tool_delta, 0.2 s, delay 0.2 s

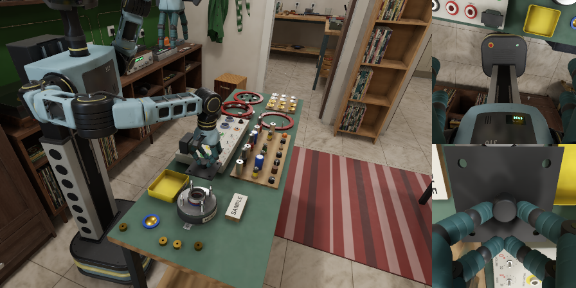R -18 526 683, -1 100 0, -94 0 35, 16, tips 18 -15 131, 19 17 131, -19 7 128, -19 -7 128. L -129 170 852, 0 100 0, -19 0 -98, 112, tips 19 66 131, 19 -66 131, -19 -66 131, -19 66 131. Base. Camera 680, 2 56 83, 100 -3 0

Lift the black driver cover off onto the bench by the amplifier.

R427506568501500500485t500506498i501489496m500499500r500501499 L500499500 B500500500
